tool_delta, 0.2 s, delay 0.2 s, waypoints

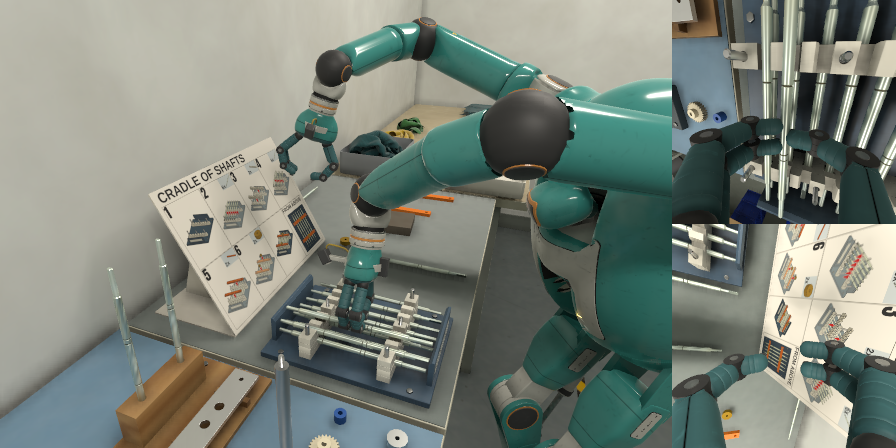R -71 330 920, -29 96 -4, -95 -28 13, 31, tips 0 -24 129, 12 23 131, -12 24 130. L 39 498 615, -11 95 -29, 37 31 88, 2, tips 0 11 128, 12 -9 130, -12 -9 130. Base. Camera 554, 0 43 90, 100 -1 0

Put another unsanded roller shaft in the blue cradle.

R500499500501500500501t500500500i500500500m500499500 L500504513499501500498t500484488i500513491m500514491 B501500500
